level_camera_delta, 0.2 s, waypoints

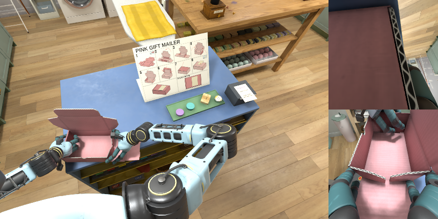R -230 799 316, -74 67 -6, -8 -1 100, 112, tips 19 -65 131, 19 88 117, -19 62 132, -19 -64 132. L -429 796 353, -3 69 72, -100 -8 4, 5, tips 18 18 133, 19 -3 127, -19 -14 132, -19 28 134. Base. Camera 1627, 2 83 56, 100 -2 0

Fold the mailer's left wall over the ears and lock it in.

R499503499499499500500t500503501i500493504m500505498r500500500 L500499500504501497495t500496499i500506496m500500500r500499500
